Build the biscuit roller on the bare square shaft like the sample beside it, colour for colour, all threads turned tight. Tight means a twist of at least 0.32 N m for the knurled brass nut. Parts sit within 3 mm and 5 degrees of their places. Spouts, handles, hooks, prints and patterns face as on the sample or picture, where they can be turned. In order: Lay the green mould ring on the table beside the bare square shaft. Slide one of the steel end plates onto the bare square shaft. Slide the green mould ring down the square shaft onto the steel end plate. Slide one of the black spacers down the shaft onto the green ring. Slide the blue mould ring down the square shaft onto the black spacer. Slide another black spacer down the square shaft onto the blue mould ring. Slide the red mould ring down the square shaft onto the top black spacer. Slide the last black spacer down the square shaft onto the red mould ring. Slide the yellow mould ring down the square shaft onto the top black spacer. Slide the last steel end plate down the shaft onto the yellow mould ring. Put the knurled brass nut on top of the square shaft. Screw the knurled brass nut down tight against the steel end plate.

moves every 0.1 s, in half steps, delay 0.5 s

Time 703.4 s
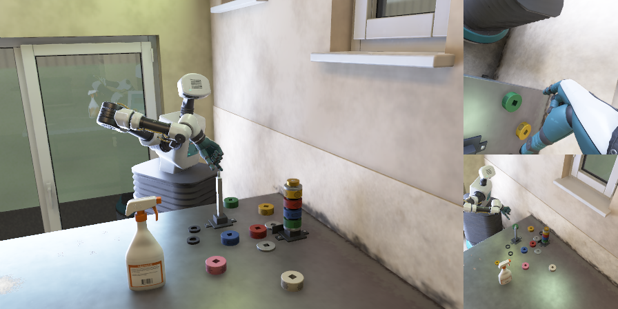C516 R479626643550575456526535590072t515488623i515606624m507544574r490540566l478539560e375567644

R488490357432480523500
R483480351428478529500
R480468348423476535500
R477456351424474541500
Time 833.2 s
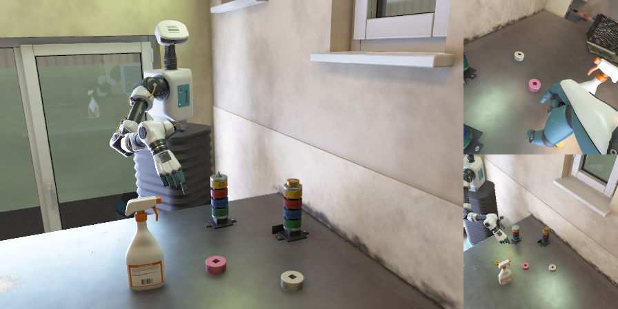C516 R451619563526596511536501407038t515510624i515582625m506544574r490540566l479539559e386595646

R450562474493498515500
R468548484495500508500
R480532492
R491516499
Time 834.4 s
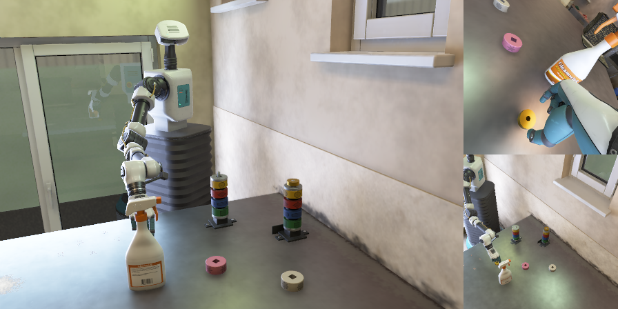C516 R425652547500600500540500408037t515511624i515583625m506544575r490540567l478539560e393597647

R500494504
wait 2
R500508504
R500522504
R500538504
R500542504
R500536504
R500526504499500503500
R499510503
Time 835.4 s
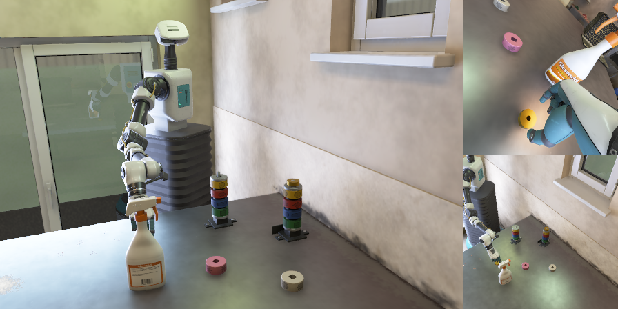C516 R425653547500600500540500408037t515511624i515583625m506544575r490540567l478539560e393598647

hold
hold
Rt500505500i500495500
hold
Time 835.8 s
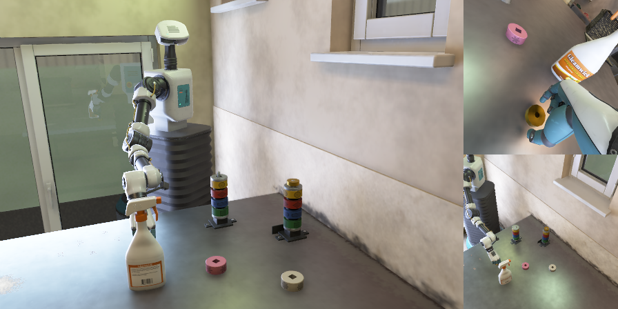C516 R425662547500600500540500408037t515511624i515583625m506544575r490540567l478539560e398598647

Rt500505500i500495500
Rt500504500i500495500
Rt500503500i500495500
Rt500504500i500495500
Rt500499500i500495500
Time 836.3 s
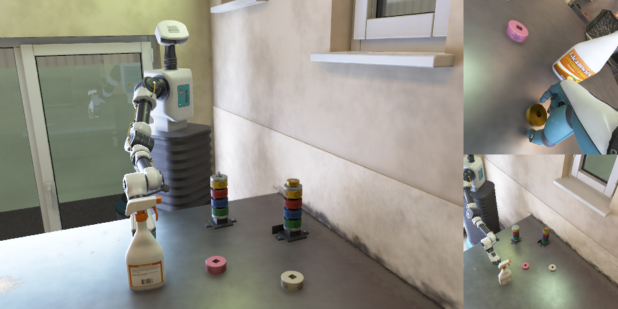C516 R425663547499600500540500408036t515512624i515582625m506544575r490540567l478539560e400597647

Ri500495500
Rt500507499i500494499m500500499r500500499l501500499
Rt501517497i501488497m500500497r500500497l501500497
Rt502523495i502482495
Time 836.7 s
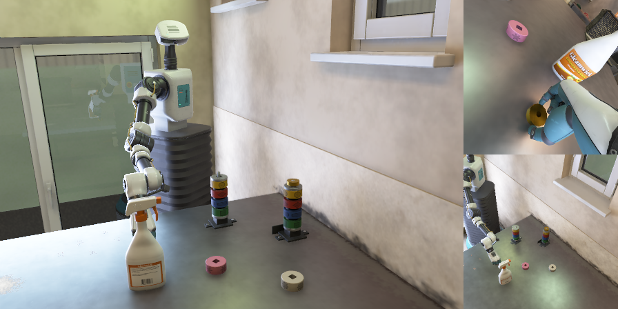C516 R425663547499600500540500408027t515517624i515575625m506544575r490540567l478539560e400597647

Rm500500497r500500497l501500497
Rt501522495i502481495m500500497r500500497l501500497
Rm500500497r500500497
Ri503480495m500500497r500500497l500500498
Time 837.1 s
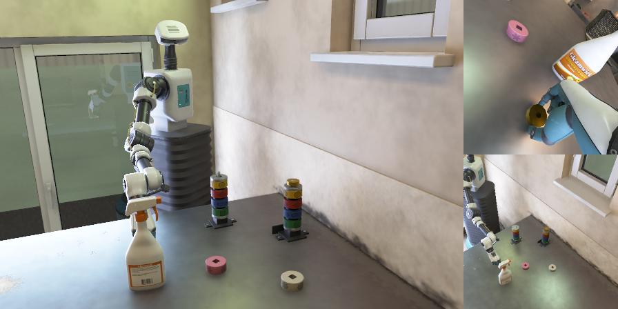C516 R425663547499600500540500408025t515517624i515571625m506544574r490540566l479539559e400597647

Rm500500497r500500497l500500498
hold
Rm500500497r500501498l500501498
R500494506
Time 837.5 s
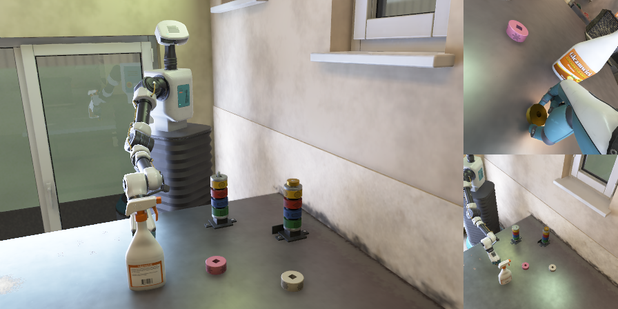C516 R425663547499600500540500408023t515519624i515571625m506544570r490540562l479539555e400597647

Rm500500497r499501498
hold
Rm500501498r500501499l500501499
hold
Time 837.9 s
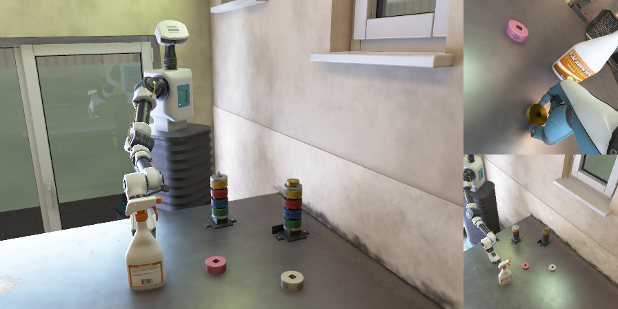C516 R425663547499600500540500408023t515519624i515571625m506544567r491540559l479539553e400597647

hold
R500478504r499501499l500501500
R500460506500498500500
R511438513500492500500
R528426524502484499500
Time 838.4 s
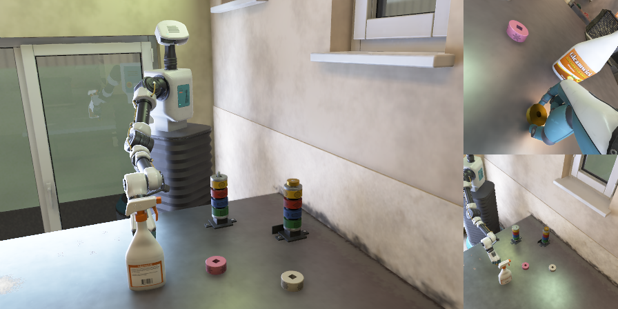C516 R425663547499600500540500408023t515519624i515571625m506545562r490541557l478541551e400598647

R548418538502476499500
R562418547503470501500
R569420553503466501500
R570422555503464501500
R567426558502464499500
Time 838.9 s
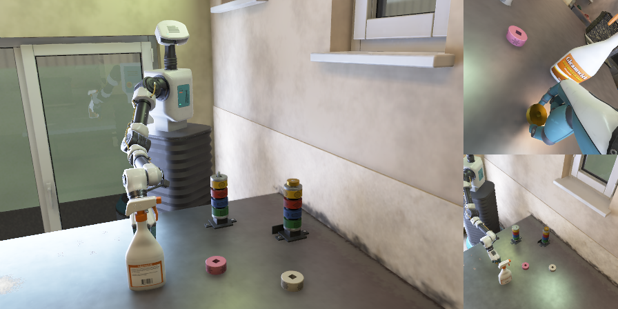C516 R426657548499600500542500409023t515520624i515571625m506545562r490542556l478542551e395599647

R567424560502462499500
R565426561502464499500
R568424562500464500500
R566426563500464500500
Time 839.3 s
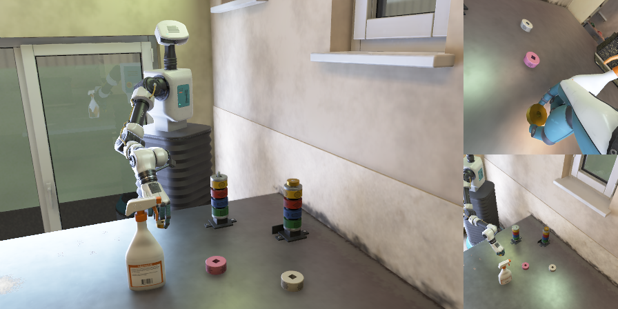C516 R437642556499600501559501419023t515520624i515571625m506545562r490542556l478542551e390599648

R564426564502464499500t502521496r500501500
R563424566501464497500
R561426567499464498500
R561428567499464498500
